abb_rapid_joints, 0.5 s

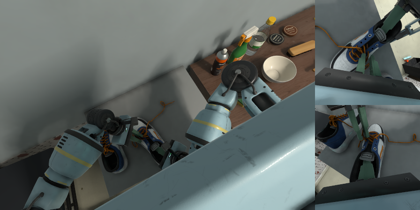R joints 104 21 -110 137 -156 85 99, 375 -2 90, 62 31 -72, 44 -90 -1, 0. L joints 112 19 -103 79 -59 80 -80, 464 39 96, -43 -23 -87, -69 71 15, 13. Torso joints 441. Base. Camera 307 -37 744, 33 -11 -94, -59 -80 -11
T_ROB_R: MoveAbsJ [104.3,20.7,-109.5,137.0,-156.4,85.4,98.9], vmax, fine, tool0;
T_ROB_R: g_MoveTo 0.0;
T_ROB_L: MoveAbsJ [111.8,18.8,-102.6,79.0,-58.8,79.8,-79.7], vmax, fine, tool0;
T_ROB_L: g_MoveTo 13.3;
Set_torso [440.7];
Set_base [0.0,0.0,0.0];

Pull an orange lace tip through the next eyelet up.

T_ROB_R: g_MoveTo 0.1;
T_ROB_L: MoveAbsJ [111.9,21.2,-100.9,79.7,-56.2,78.5,-74.9], vmax, fine, tool0;
